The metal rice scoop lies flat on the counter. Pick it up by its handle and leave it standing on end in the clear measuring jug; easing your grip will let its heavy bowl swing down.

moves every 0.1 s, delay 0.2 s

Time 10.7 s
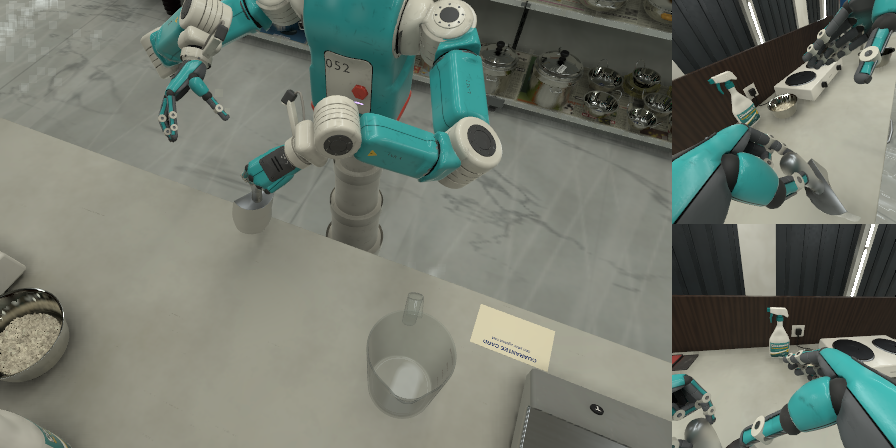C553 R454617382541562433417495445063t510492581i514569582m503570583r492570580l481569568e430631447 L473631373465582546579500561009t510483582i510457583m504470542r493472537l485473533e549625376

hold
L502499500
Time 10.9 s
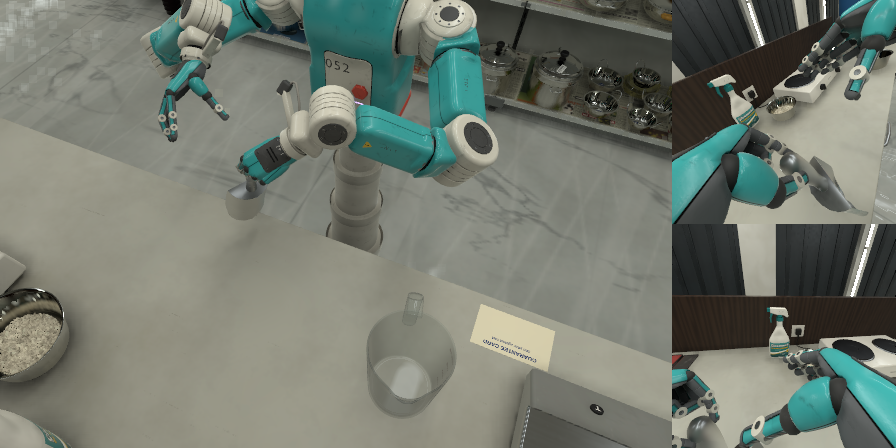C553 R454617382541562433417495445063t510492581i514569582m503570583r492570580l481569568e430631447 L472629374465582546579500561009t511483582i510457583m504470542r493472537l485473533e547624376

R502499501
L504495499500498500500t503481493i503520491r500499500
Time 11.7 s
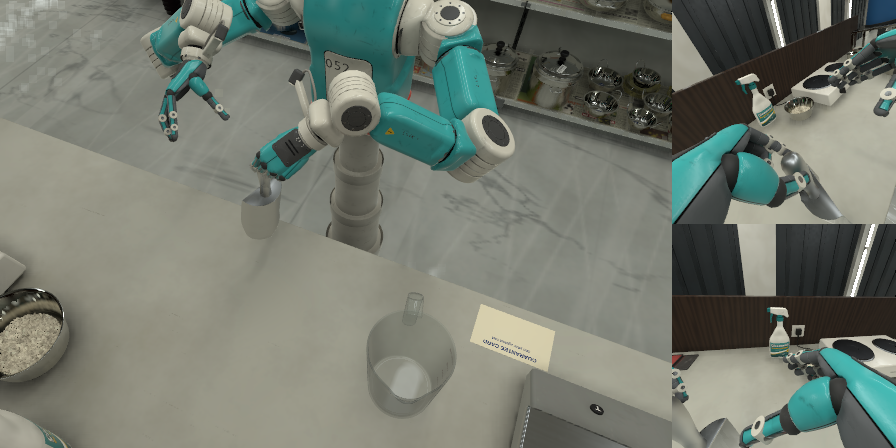C553 R455617382541562433417495445063t510492581i514569582m503570583r492570580l481569568e430630447 L479621368456581539568501574010t511484582i510457583m504470541r494471537l485473533e552621376

L526470481500482502500i502512496
L526470481500481502500t500489497
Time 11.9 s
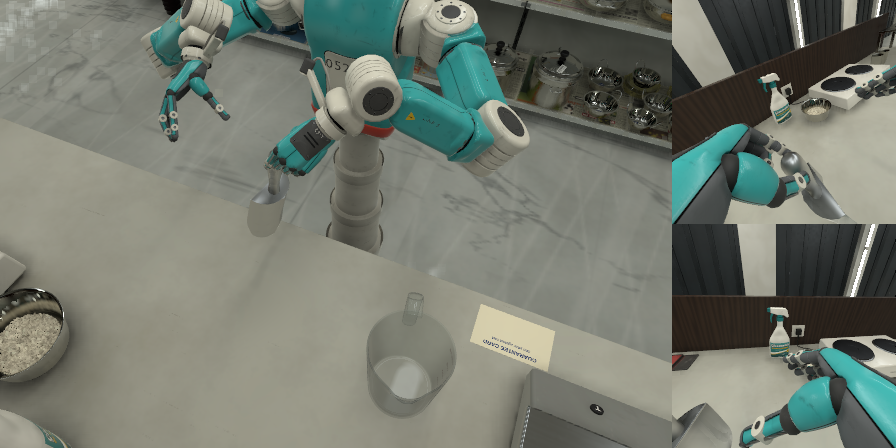C553 R455617382541562433417495445063t510492581i514569582m503570583r492570580l481569568e430631447 L484615363450580533557502582010t511484582i510457583m504470541r494471537l485473533e556617376

L527472481500481502500
L528475480500482503500
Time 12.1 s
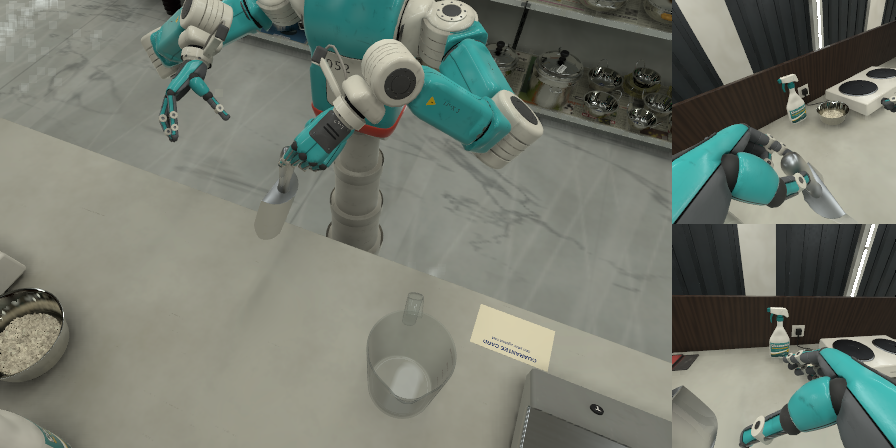C553 R455617382541562433417495445063t510492581i514569582m503570583r492570580l481569568e430631447 L489609359445579526546502589010t511484582i510457583m504470541r494471537l485473533e559613376

L530478478500482503500i502511496
L531482476501482502500
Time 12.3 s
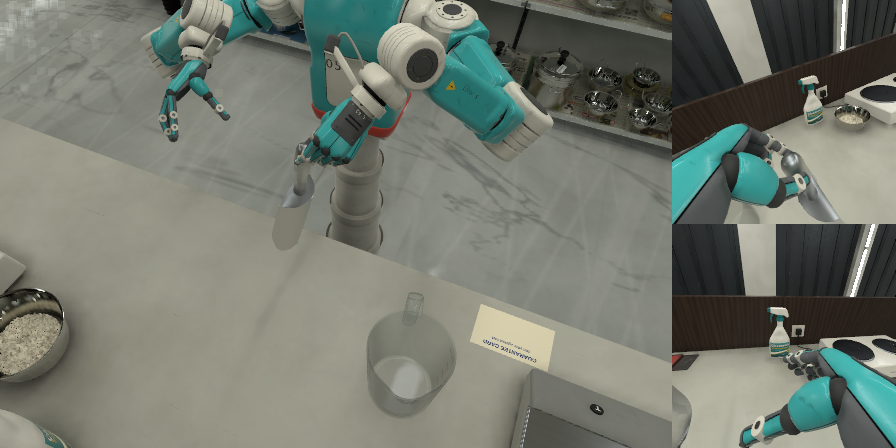C553 R455617382541562433417495445063t510492581i514569582m503570583r492570580l481569568e430631447 L494603354441578519533503594010t511484582i510457583m504470541r494471537l485473533e562610377

L532487476501481502500
L533492475500481502500
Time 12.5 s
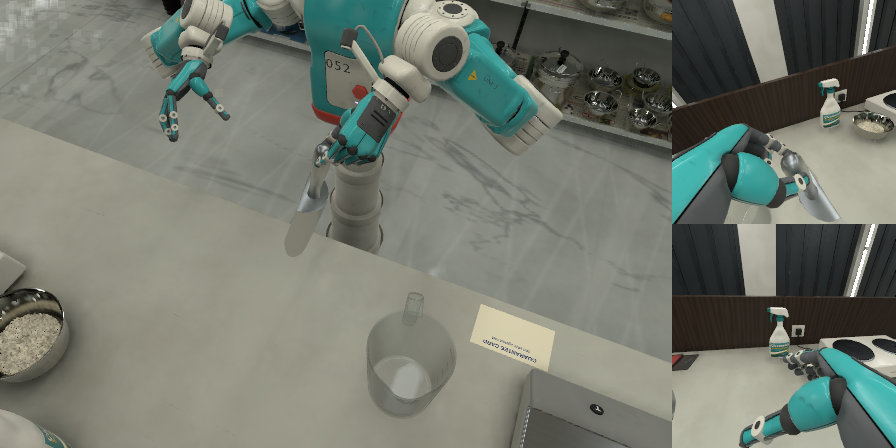C553 R455617382541562433417495445063t510492581i514569582m503570583r492570580l481569568e430631447 L500599349437577511521503598010t511484582i510457583m504470541r494471537l485473533e564608377

L533496474500482502500
L533499474500482502500
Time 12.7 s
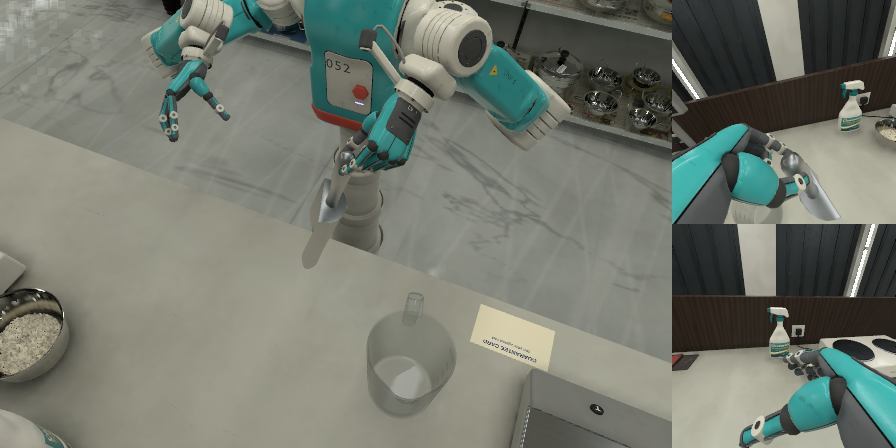C553 R455617382541562433417495445063t510492581i514569582m503570583r492570580l481569568e430631447 L507597343435576503507502600010t510484582i510457583m504470541r494471537l485473533e566607378

L533501475500482502500
L533501475500481502500
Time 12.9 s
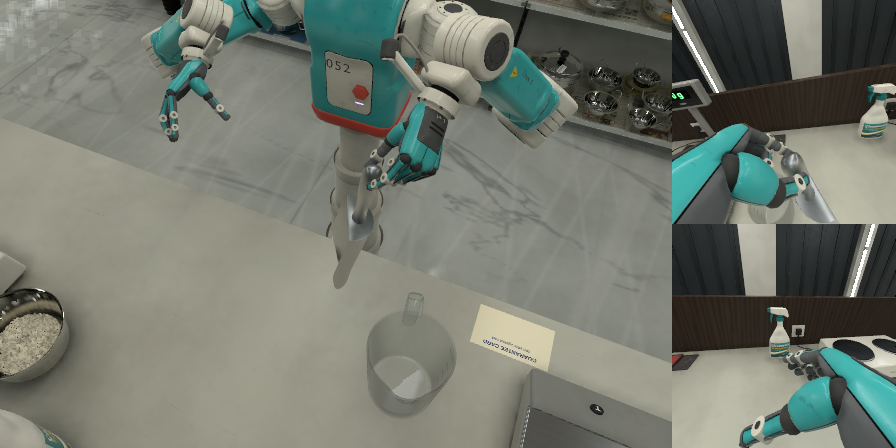C553 R455617382541562433417495445063t510492581i514569582m503570583r492570580l481569568e430631447 L514596337434575494494502600010t510484582i510457583m504470541r494471537l485473533e569607379

L533501475500481502500
L530501477500483502500
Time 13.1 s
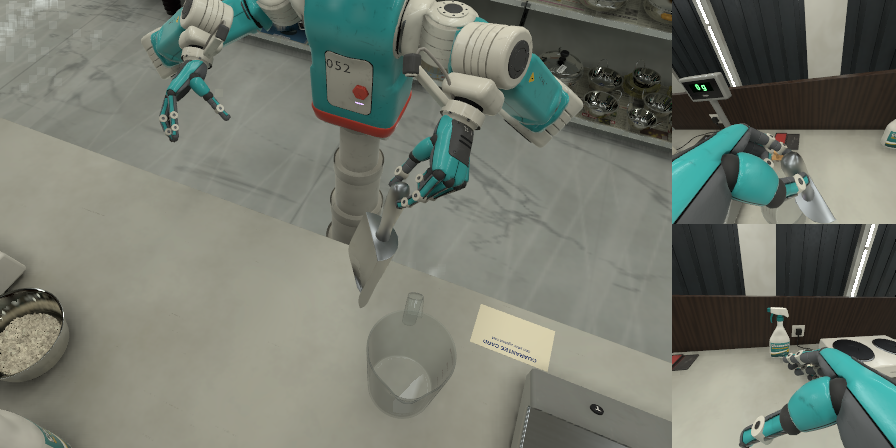C553 R455617382541562433417495445063t510492581i514569582m503570583r492570580l481569568e430631447 L521596331434574486481502598010t510484582i510457583m504470541r494471537l485473533e571607380

L525501480500486502500
L519501485500489501500
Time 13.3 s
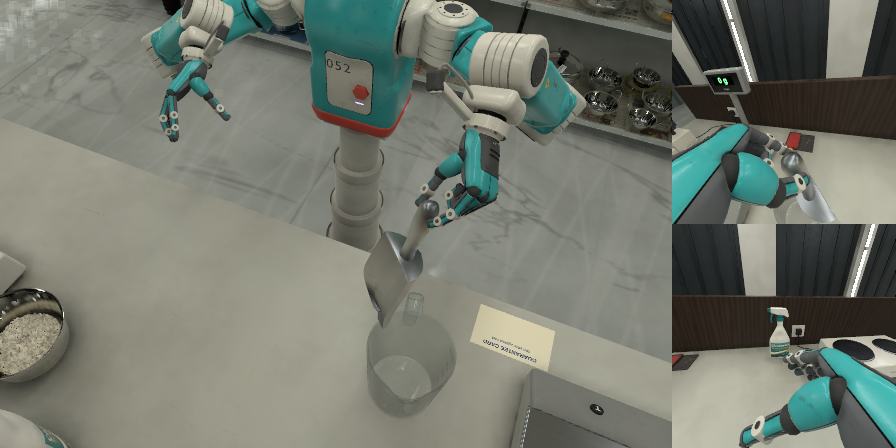C553 R455617382541562433417495445063t510492581i514569582m503570583r492570580l481569568e430631447 L527597325436573477468501595010t510484582i510457583m504470541r494471537l485473533e572607380

L514500490500491501500
L508499495
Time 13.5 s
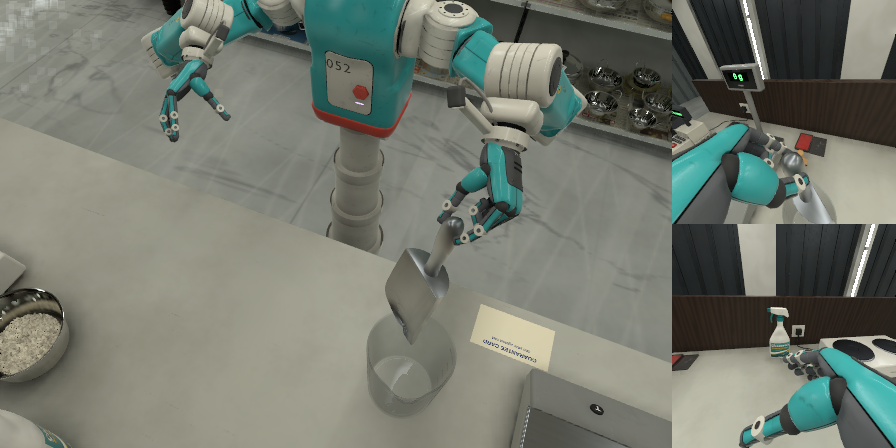C553 R455617382541562433417495445063t510492581i514569582m503570583r492570580l481569568e430631447 L532597321437572471459500591010t510484582i510457583m504470541r494471537l485473533e572607381

L503499499500498500500
hold
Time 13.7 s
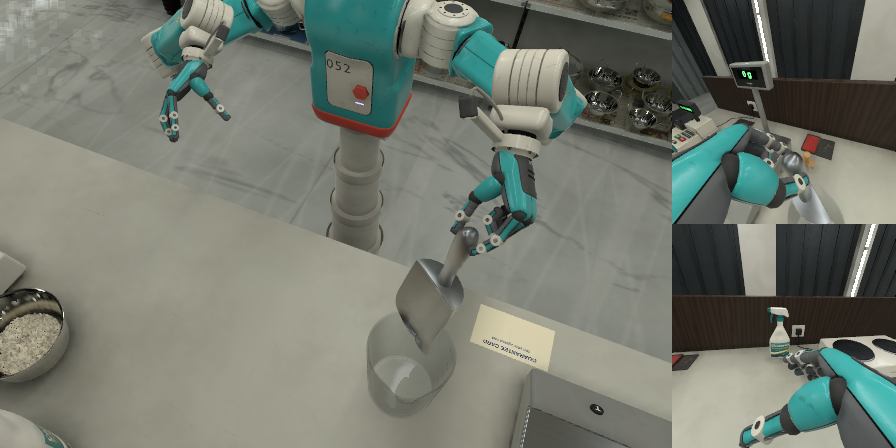C553 R455617382541562433417495445063t510492581i514569582m503570583r492570580l481569568e430631447 L535597319438572469455500589010t510484582i510457583m504470541r494471537l485473533e572607381

hold
hold
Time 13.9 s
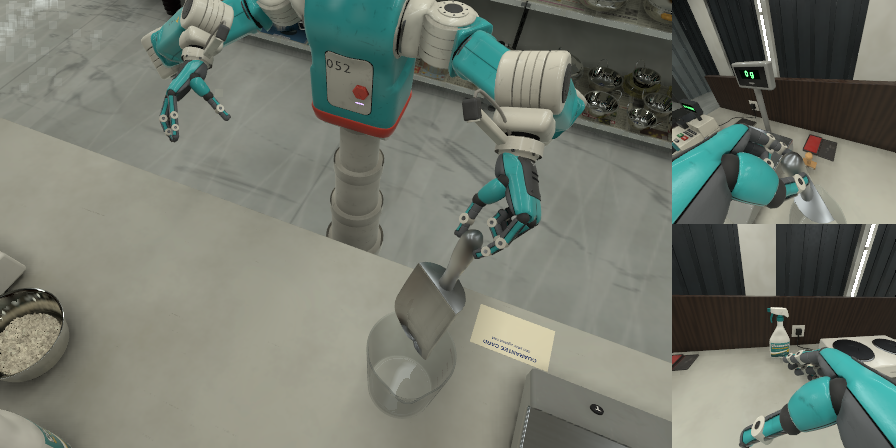C553 R455617382541562433417495445063t510492581i514569582m503570583r492570580l481569568e430631447 L535597318439572468453500588010t510484582i510457583m504470541r494471537l485473533e572607380

hold
hold
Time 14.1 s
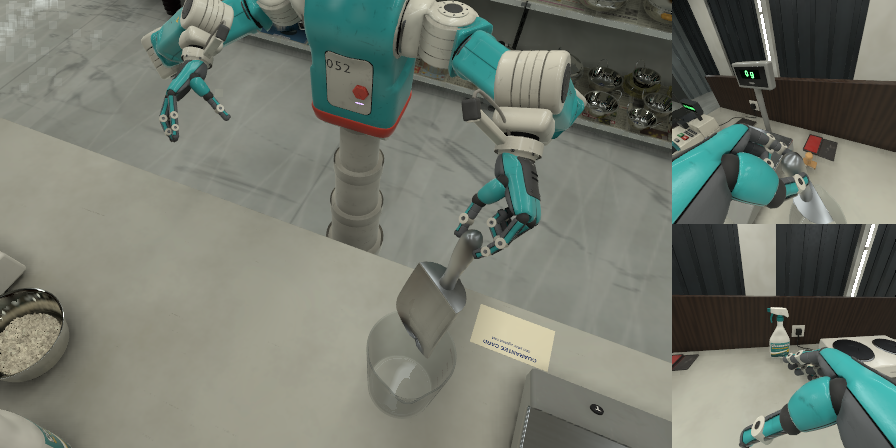C553 R455617382541562433417495445063t510492581i514569582m503570583r492570580l481569568e430631447 L535597318439572468453500588010t510484582i510457583m504470541r494471537l485473533e572607380

L499499503
hold
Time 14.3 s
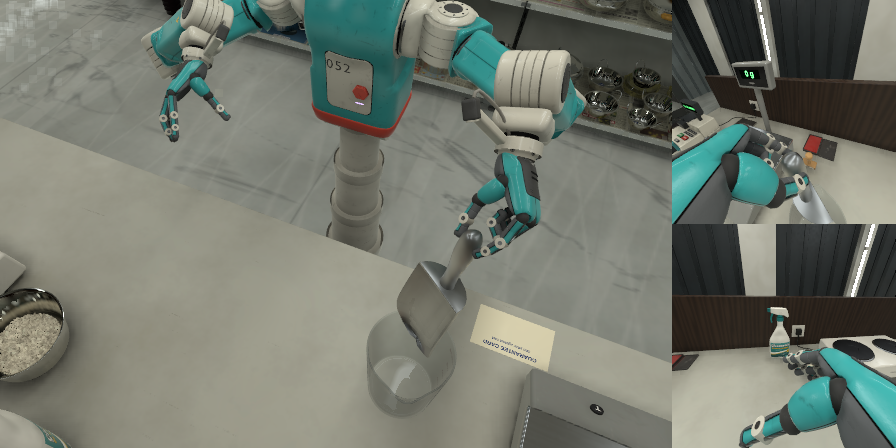C553 R455617382541562433417495445063t510492581i514569582m503570583r492570580l481569568e430631447 L535597318439572468453500588010t510484582i510457583m504470541r494471537l485473533e572607380

hold
L500499502
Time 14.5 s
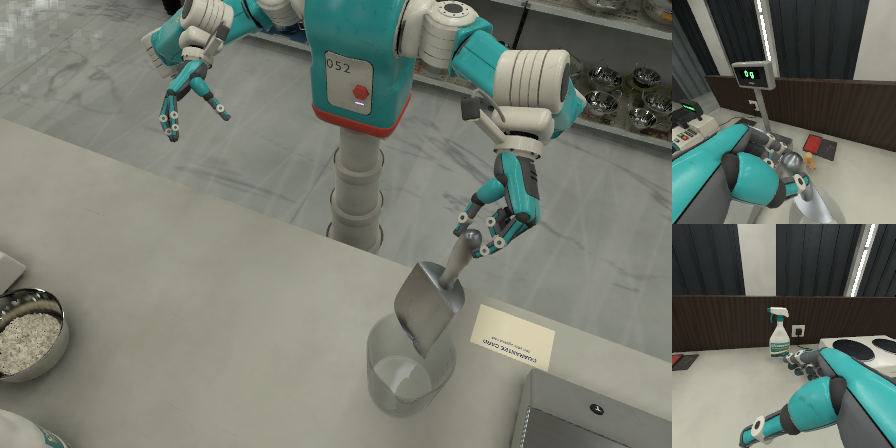C553 R455617382541562433417495445063t510492581i514569582m503570583r492570580l481569568e430631447 L535597318439572468453500588010t510484582i510457583m504470541r494471537l485473533e572607380

hold
L499500502
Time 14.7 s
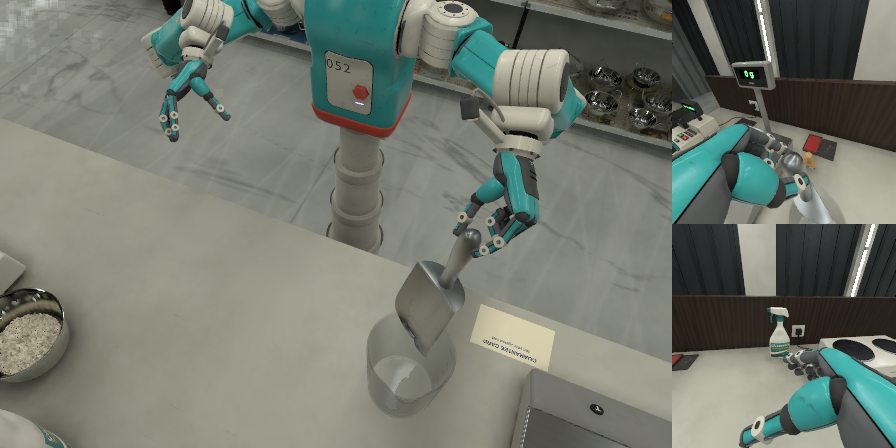C553 R455617382541562433417495445063t510492581i514569582m503570583r492570580l481569568e430631447 L535597318439572468453500588010t510484582i510457583m504470541r494471537l485473533e572607380

L496507500501500498500
L493516498503500495500
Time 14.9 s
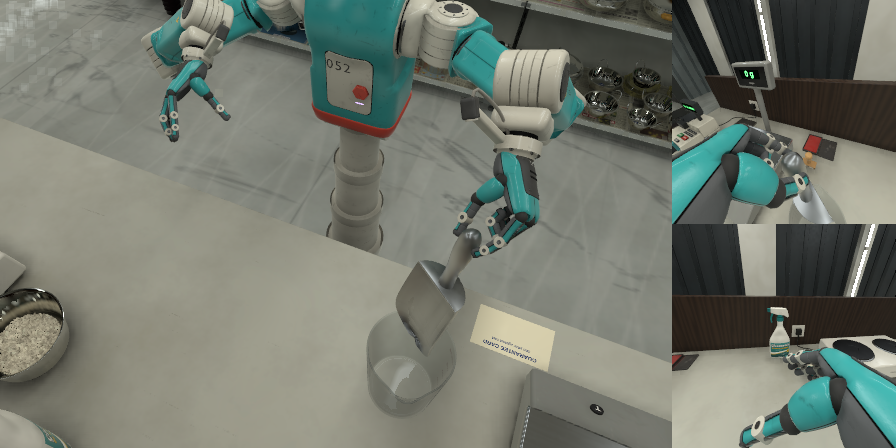C553 R455617382541562433417495445063t510492581i514569582m503570583r492570580l481569568e430631447 L535597318439572468453500588010t510484582i510457583m504470541r494471537l485473533e572607380

L490526496504500492500
L487533495505500491500e490507496
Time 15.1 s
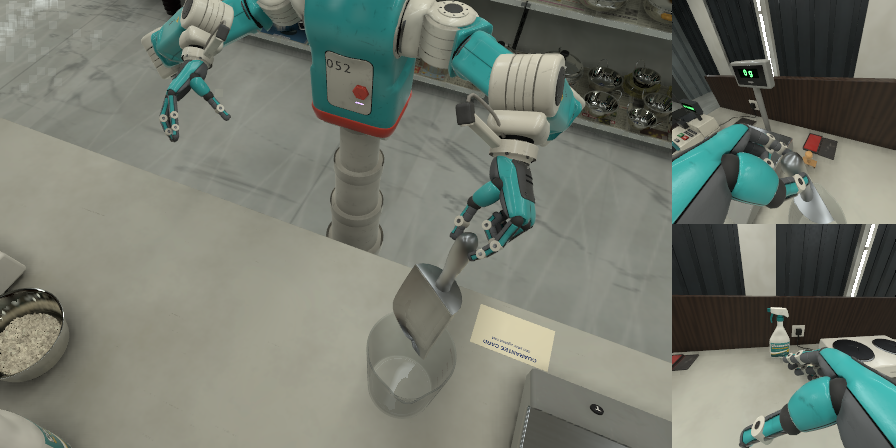C553 R455617382541562433417495445063t510492581i514569582m503570583r492570580l481569568e430631447 L534599318440574468453500588010t510484582i510457583m504470541r494471537l485473533e571607380

L486537495505500490500e489508495
L486537495505500490500e486507494
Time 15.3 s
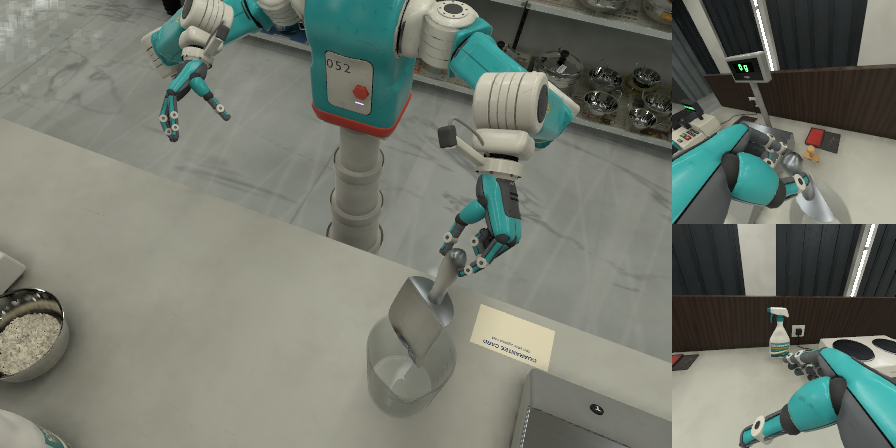C553 R455617382541562433417495445063t510492581i514569582m503570583r492570580l481569568e430631447 L532606317445578471453500588010t510484582i510457583m504470541r494471537l485473533e570608379

L487537495506500489500
L488537496505500490500t502489498l500500501
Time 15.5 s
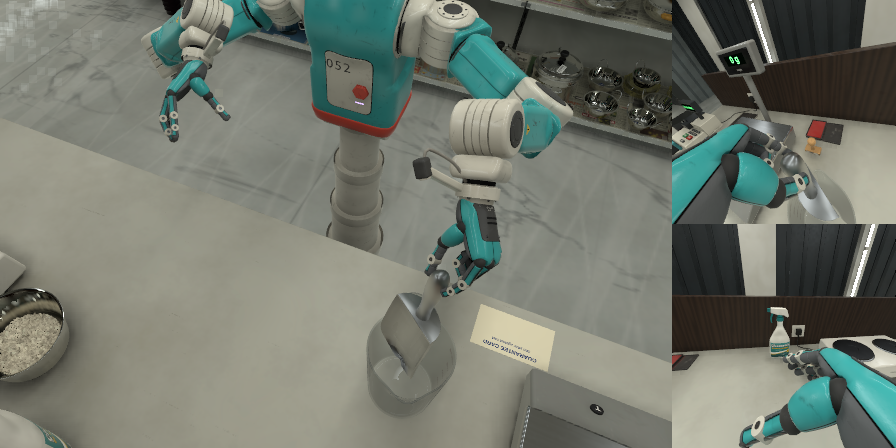C553 R455617382541562433417495445063t510492581i514569582m503570583r492570580l481569568e430630447 L529614315451583474453500588010t510484582i510457583m504470541r494471537l485473533e568610379

L492536498503500493500
L496534499
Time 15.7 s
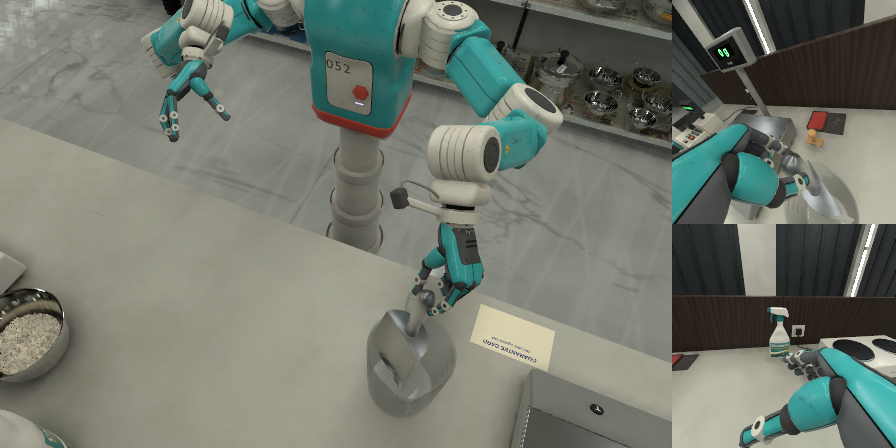C553 R455617382541562433417495445063t510492581i514569582m503570583r492570580l481569568e430631447 L526622314457588478453500588010t510484582i510457583m504470541r494471537l485473533e565611378

L499528501
L500522502
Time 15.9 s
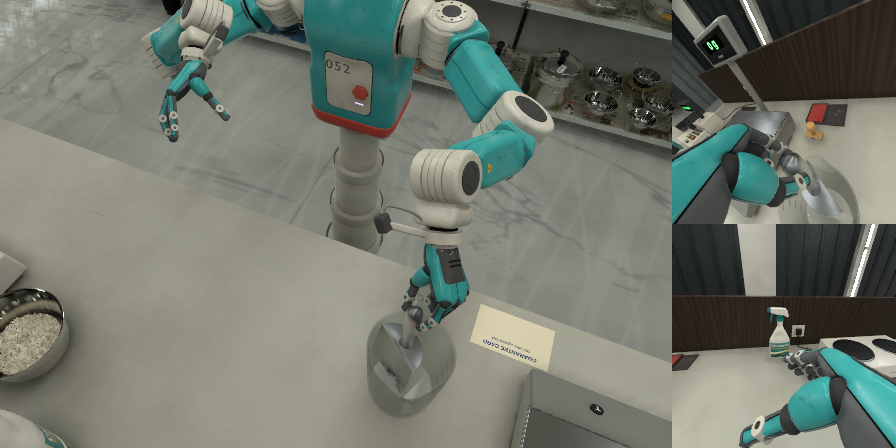C553 R455617382541562433417495445063t510492581i514569582m503570583r492570580l481569568e430631447 L525629313461590479453500588011t511484582i510458583m504470541r494471537l485473534e563614377

L500514502
L500508502501500500500
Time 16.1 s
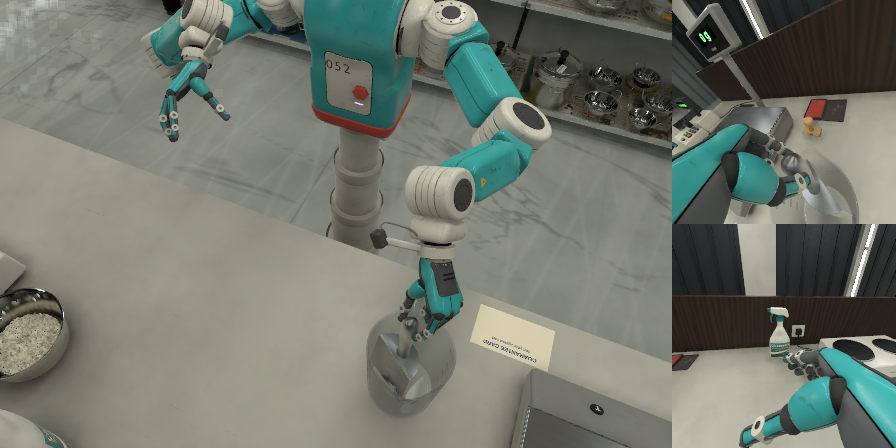C553 R455617382541562433417495445063t510492581i514569582m503570583r492570580l481569568e430631447 L525635313461590479453501588011t511484583i510458583m504470541r494471537l485473534e563617377

hold
hold
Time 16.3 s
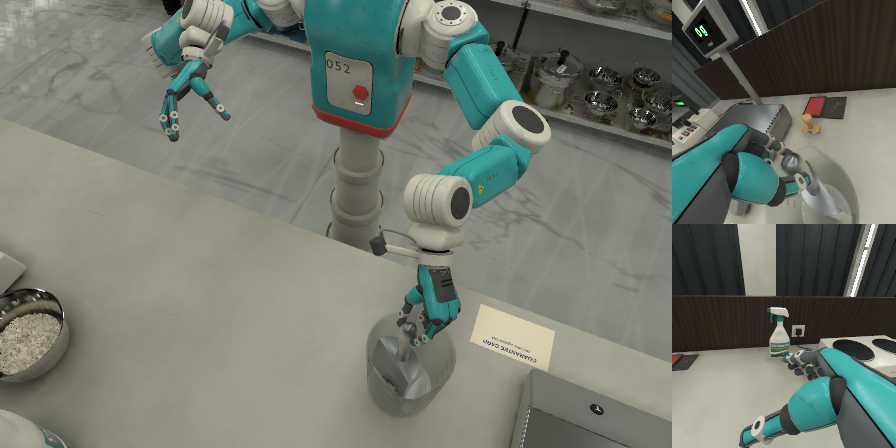C553 R455617382541562433417495445063t510492581i514569582m503570583r492570580l481569568e430631447 L525638313461590479453500588011t511484583i510458583m504470541r494471537l485473534e564619377

hold
hold
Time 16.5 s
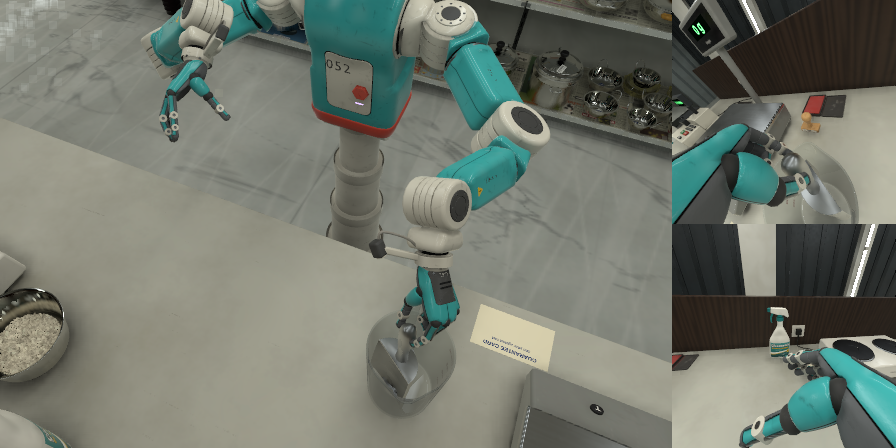C553 R455617382541562433417495445063t510492581i514569582m503570583r492570580l481569568e430631447 L525639313461590480453500588011t511485583i510458583m504470541r494471537l485473534e564619377

hold
L501499502
hold
L501499502
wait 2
Lt501491498i501508498
L500500502t500497499i500503499
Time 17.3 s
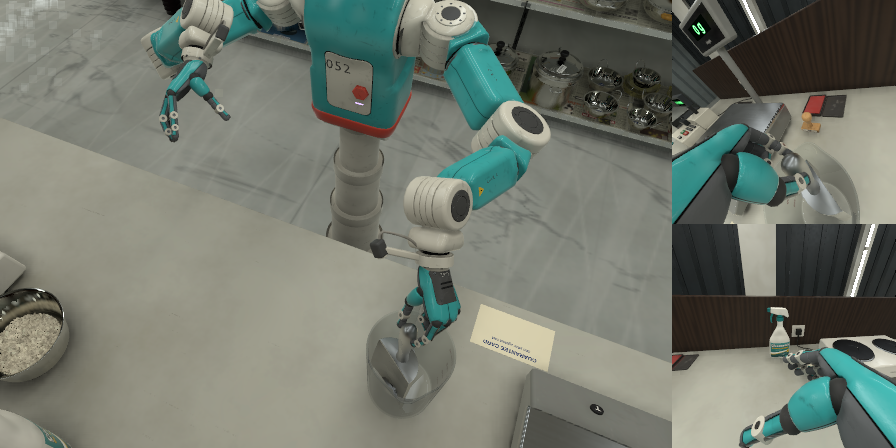C553 R455617382541562433417495445063t510492581i514569582m503570583r492570580l481569568e430631447 L525639313461590480453500588011t511485583i510457583m504470541r494471537l485473534e564619378

Lt500501500i500499500
Lt500503500i500497500
Lt500505500i500495500
L501499502t500515499i500484500m500501503r500502502l500500502
L502495503t499521499i500476499m500500504r500501502l501501503
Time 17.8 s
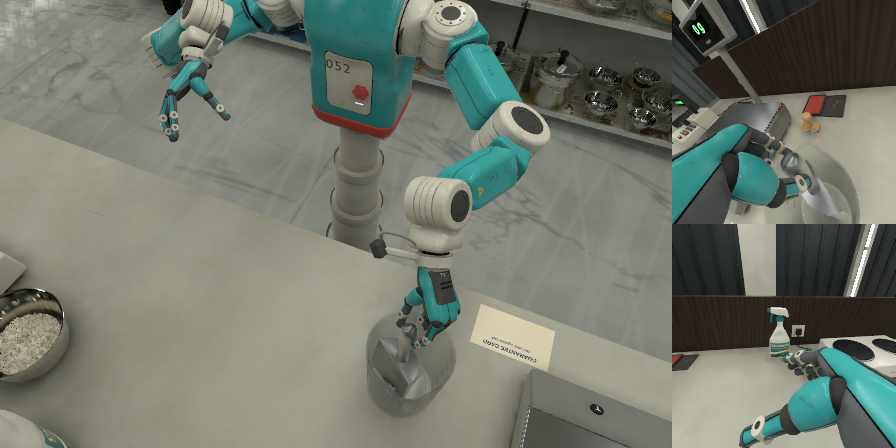C553 R455617382541562433417495445063t510492581i514569582m503570583r492570580l481569568e430631447 L525639313461590480453500588014t511486583i510456583m504470541r494471537l485473534e564619378

L503490504m500500504r500501504
L506480507m500500504l500500502
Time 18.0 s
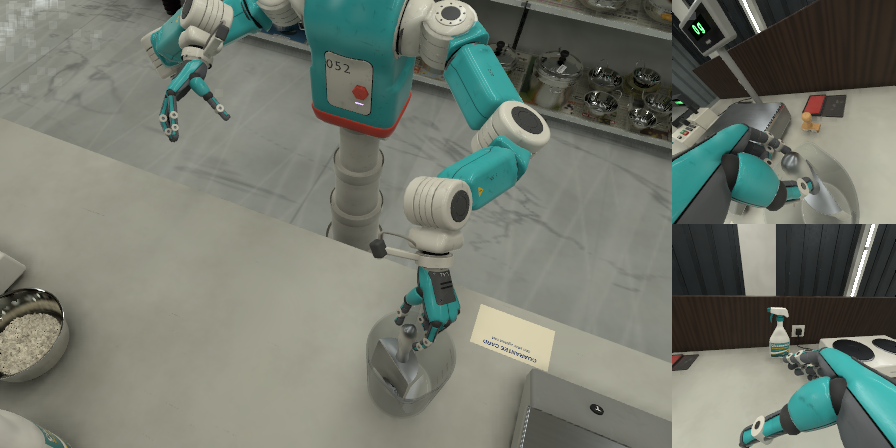C553 R455617382541562433417495445063t510492581i514569582m503570583r492570580l481569568e430631447 L525639313461590480453500588022t511492583i510449583m504471542r494472537l485473535e564619378

L508470511l500500501
L511458513m500500502r500500501l500500501
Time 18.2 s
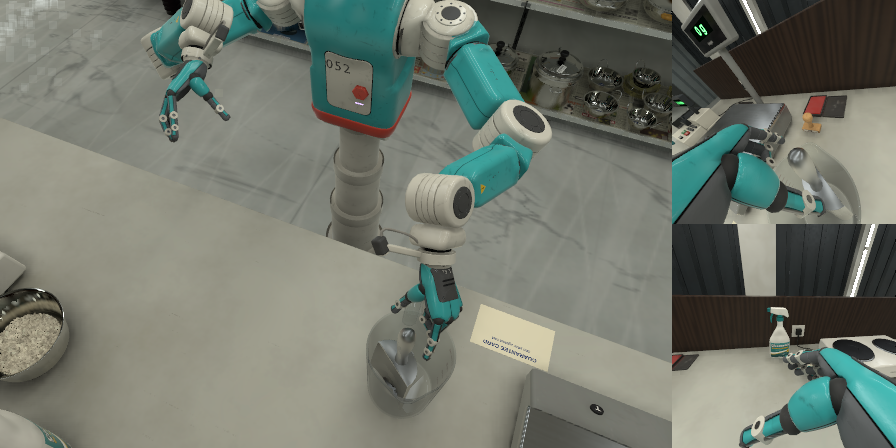C553 R455617382541562433417495445063t510492581i514569582m503570583r492570580l481569568e430631447 L525638313461590480453500588041t510504582i510435583m504471545r494473539l486473536e564618378

L513452515r500500501
L513453515t500499500m500500501r500500501l500500501
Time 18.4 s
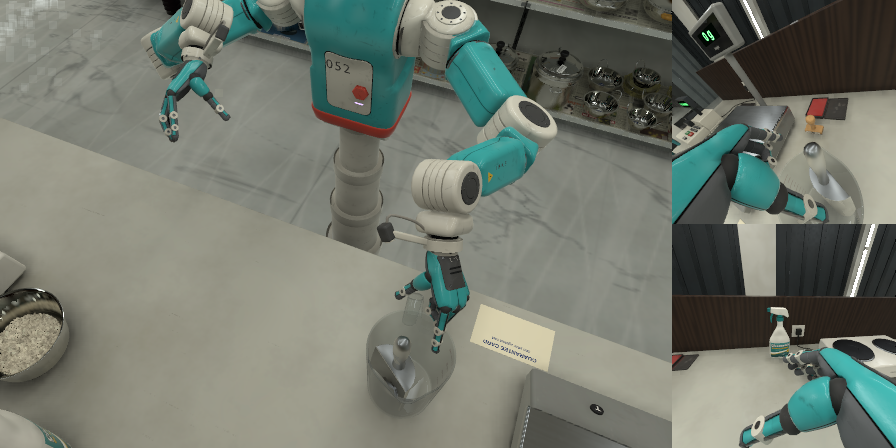C553 R455617382541562433417495445063t510492581i514569582m503570583r492570580l481569568e430631447 L527631315461590480453500588048t510508581i510430582m504471547r494473541l486473538e566616378

L511459514r500500501e500480501
L509468511r500501502e501483502
